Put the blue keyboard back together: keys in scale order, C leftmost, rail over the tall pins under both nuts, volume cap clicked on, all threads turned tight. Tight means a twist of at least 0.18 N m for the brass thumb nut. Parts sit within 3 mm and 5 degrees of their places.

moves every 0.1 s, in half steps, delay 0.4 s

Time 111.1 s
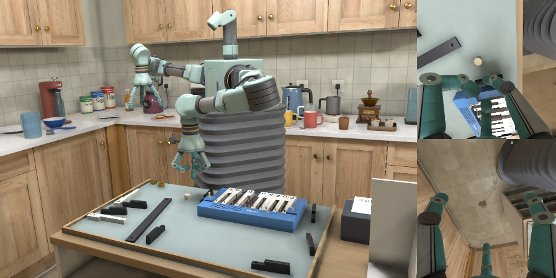C514 R421557682500600500531500405142t500418647i571541647m429541647e428515750 L483603548501600501517499599009t500500647i516491608m484490608e537529505

hold
Lt500504501i501499504m499500504
Lt500524507i509495521m491495521
Lt500549508i529483537m471483537
Lt500567501i544475534m456475534
Lt500559494i546473519m454473519
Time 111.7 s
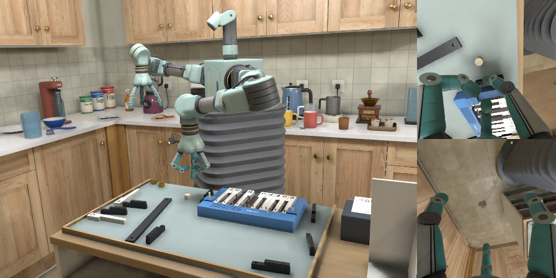C514 R422557682500600500531500405142t500418647i571541647m429541647e428515750 L482603548501600501517499599009t500500647i516491608m484490608e537529505

Lt500538492
Lt500517494i515491498m485491498
Li505498499
Lm498499499
L492492502500498500500t500492500i493504500m507504500
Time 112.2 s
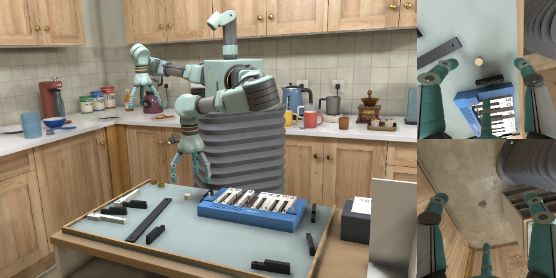C514 R422557682500600500531500405142t500418647i571541647m429541647e428515750 L482603548501600501517499599127t500572650i562464648m438464648e537529505

L476480504500494500500t500486500i489506500m511507500
L456474507498486500500
Re500498498 L436476508498476500500t500492499i491505499m509506499e433486505
L426486510500466500500t500495500i491505500m510506500e421488507
L420492510500456500500t500496500i490506500m511506500
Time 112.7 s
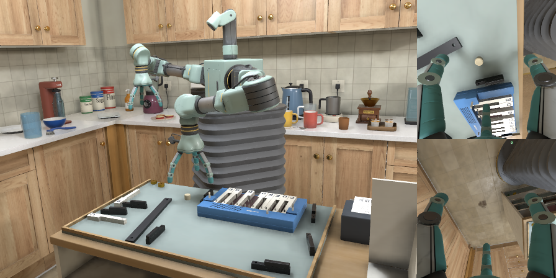C514 R422557682500600500531500405142t500418647i571541647m429541647e428515750 L482602548501600501516499599139t500577647i567461647m433461647e537529505

L420494510500450500500t500495500i490506500m511506500
L420496510499444502500t500493500i490506500m511506500
L422496509500440502500t500492500i490506500m511506500
L420496512500438502500t500492500i490506500m511506500
L420496512500436500500t500491500i490506500m510506500
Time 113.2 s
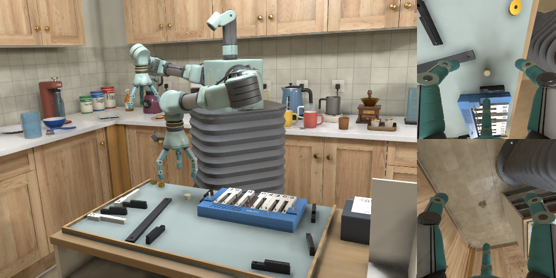C514 R421557682500600500531500405142t500418647i571541647m429541647e429515750 L468599549501600501496499600106t500564647i552470647m449471646e524527506

L420498510498436500500t500491500i490506500m510506500
L420498510498436500500t500491500i489506500m510506500
L420500510498436500500t500489500i489506500m510506500
L420504510498438500500t500488500i489506500m510506500
L422510509499440502500t500488500i489506500m509505500
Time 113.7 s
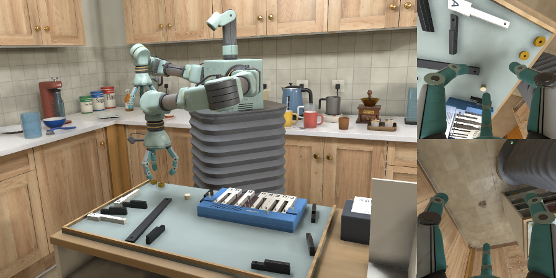C514 R422557682500600500531500405142t500418647i571541647m429541647e429515750 L451599551500600501454499589075t500552647i538478647m464479646e510528510

L428524508499446502500t500488500i495503500m504502500
L436538508500452502500t500488500i495503500m504502500
L452550506500460502500t500488500
L472560505500468500500t500494498i489507496m511506496
L488552503498480500500t500497500i499501500m501501500
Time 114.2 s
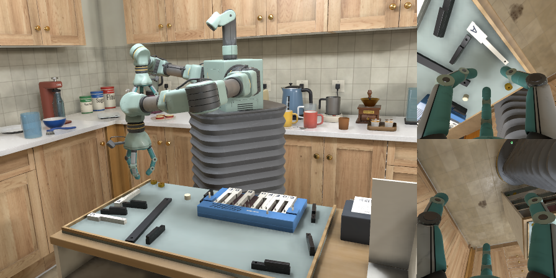C514 R421557683500600500531500405142t500418647i571541647m429541647e429515750 L435600552500600500420500560042t500536647i523487647m478487647e496531516

L498532500t500494498i493504497m507504497
L502512500t500487495i487507493m512507493
Lt500499500i501499500m499500500
L504498499500500502500t500504502i507496503m493496503
L502498501
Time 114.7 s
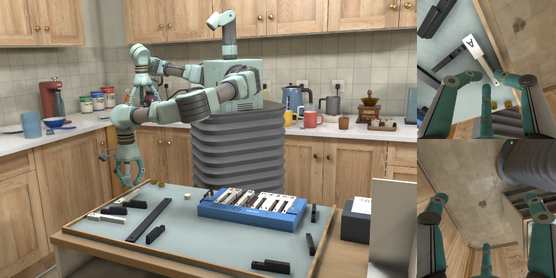C514 R421557683500600500531500405142t500418647i571541647m429541647e429515750 L426611553500600500408500539024t500524646i516491646m484491645e488538521

hold
L502500501
L504510501
L504520501
L504530501
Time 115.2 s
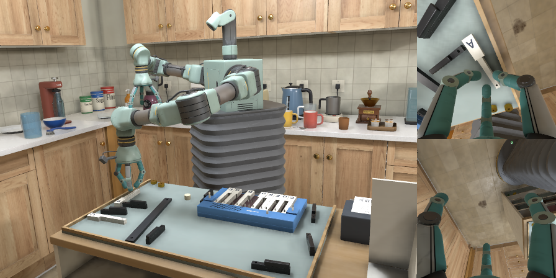C514 R421557683500600500531500405142t500418647i571541647m429541647e429515751 L426612553499600500408500538026t500522646i518490646m482490646e488540521

L504532501
L504530501502500500500
L504522499
L502512500
L502504501500500500500
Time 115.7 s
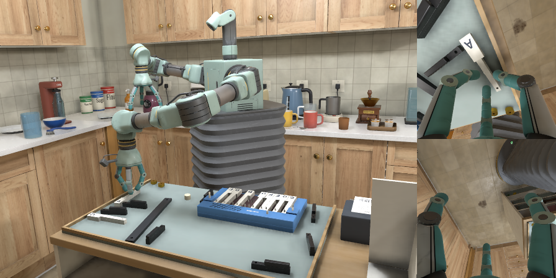C514 R421557683500600500531500405142t500418647i571541647m429541647e429515751 L427615553499600500408500539028t500522646i519489647m481489646e488541521

L502500501
Lt500496500i496502500m503502500
Lt500495500i495503500m504502500
hold
Lt500499500i498501499m501501500
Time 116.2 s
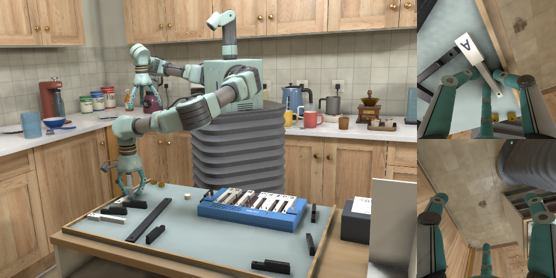C514 R421557683500600500531500405142t500418647i571541647m429541647e429515750 L427620553500600501408500539028t500522646i519489647m481489646e488544521

Lt500496498i494503497m505503498
Lm506503497
Li495503498
Lt500496499m503502499
Li498503499m501502500
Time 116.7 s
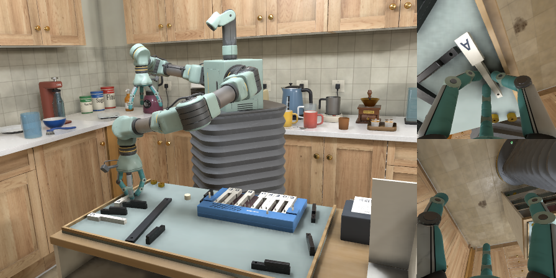C514 R421557683500600500531500405142t500418647i571541647m429541647e429515750 L427620554500600500408500539019t500518647i515491647m484491646e488544521

Li499503499m500502500
Lm500503499
hold
hold
Li497502499m502502499
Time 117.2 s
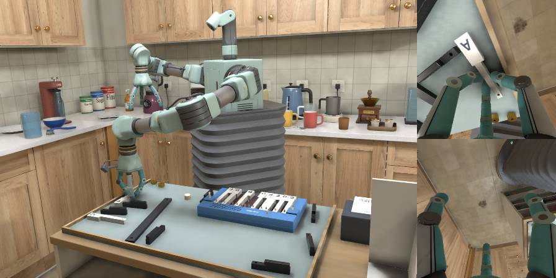C514 R421557683500600500531500405142t500418647i571541647m429541647e429515750 L427620553500600500408500539014t500517646i511492645m488492645e488544521

hold
L504496501
hold
hold
hold
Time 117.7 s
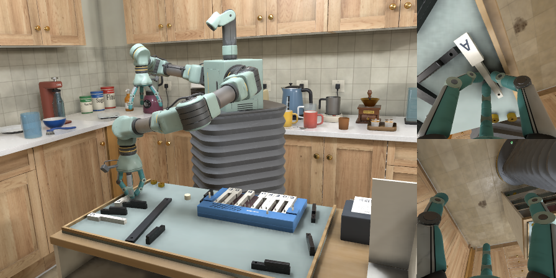C514 R421557683500600500531500405142t500418647i571541647m429541647e429515750 L427620553500600500408500539014t500517646i511492645m487492645e488544521

Li499503498
hold
hold
hold
hold
L502482501
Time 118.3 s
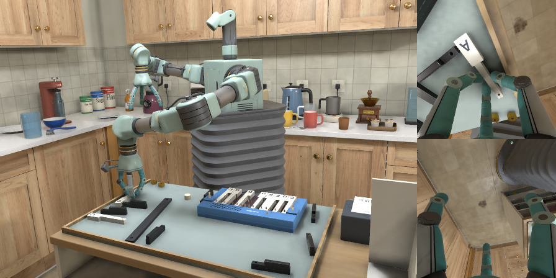C514 R421557683500600500531500405142t500418647i571541647m429541647e429515750 L427619554500600500408500539014t500517646i511492645m488492645e488544521

L504462501500496500500
L512424497500484500500
L527396491500468498500
L563394478500442498500
L601414466500418498500
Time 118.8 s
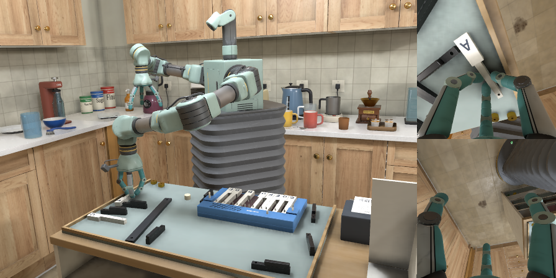C514 R421557683500600500531500405142t500418647i571541647m429541647e429515750 L427619554500600500408500539014t500517646i511492645m488492645e488544521

L629448455500400498500
L639474453500390498500
L635490454499386496500
L629496455499384496500
L622498459499384496500
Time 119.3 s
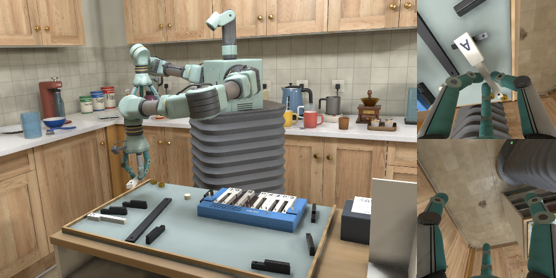C514 R421557683500600500531500405142t500418647i571541647m429541647e429515751 L437601550500600500400500505014t500517646i511492645m488492645e496535516

L620498459497384497500
L618498460497386497500
L618498460497386497500
L616498460497384497500
L618498460497384497500
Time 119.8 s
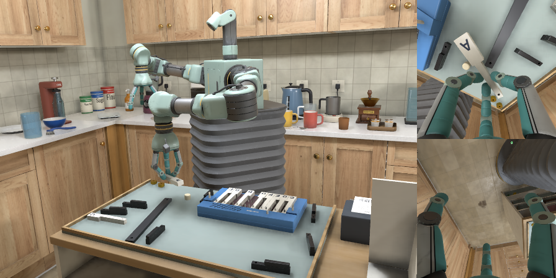C514 R422557682500600500531500405142t500418647i571541647m429541647e429515750 L464599541502600500427501431014t500517646i511492645m488492645e522536507

L620498461495384497500
L624496460495386497500
L631498456495386495500e635452536
L639500455495386495500e640452549
L642508452495390497500
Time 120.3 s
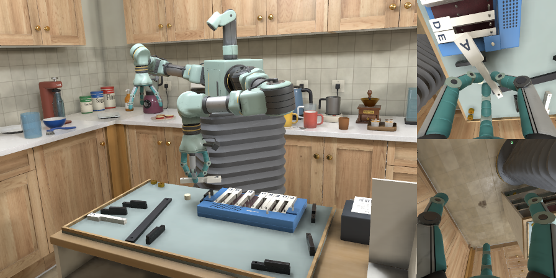C514 R422557682500600500531500405142t500418647i571541647m429541647e429515750 L488599532503600500500500400014t500517646i511492645m488492645e549533506

L639520455495400497500
L609540464496424499500
L571552478498450499500
L534544489498474499500
L514524497
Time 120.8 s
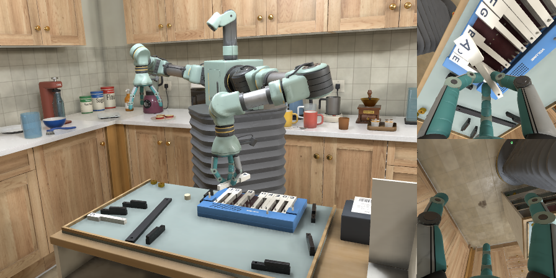C514 R422557682500600500531500405142t500418647i571541647m429541647e429515750 L515600523505600500572496431014t500517646i511492645m488492645e577523515

hold
hold
hold
hold
hold
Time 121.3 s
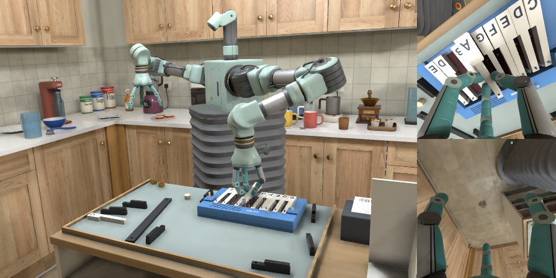C514 R421557682500600500531500405142t500418647i571541647m429541647e429515750 L527608518506600500589495455014t500517646i511492645m488492645e588520521

L500498502
L499498502
hold
hold
hold
L502498501
